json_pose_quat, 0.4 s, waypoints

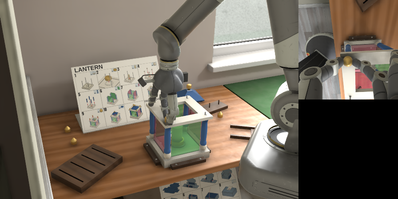R 459 -64 203, 0 0 -100, 67 -74 0, 19, tips 0 -23 176, 30 108 171, 0 19 178, -30 101 174. Base. Camera 22 922 793, 41 -80 -44, -89 -45 -1
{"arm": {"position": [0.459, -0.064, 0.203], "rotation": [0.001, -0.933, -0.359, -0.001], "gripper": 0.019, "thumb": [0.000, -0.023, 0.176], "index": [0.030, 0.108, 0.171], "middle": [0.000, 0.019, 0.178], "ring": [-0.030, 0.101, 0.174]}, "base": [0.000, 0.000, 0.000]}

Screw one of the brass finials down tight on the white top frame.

{"arm": {"position": [0.457, -0.065, 0.203], "rotation": [0.001, -0.999, 0.039, 0.000], "gripper": 0.004, "thumb": [0.000, -0.016, 0.173], "index": [0.030, 0.108, 0.170], "middle": [0.000, 0.006, 0.173], "ring": [-0.030, 0.095, 0.176]}}
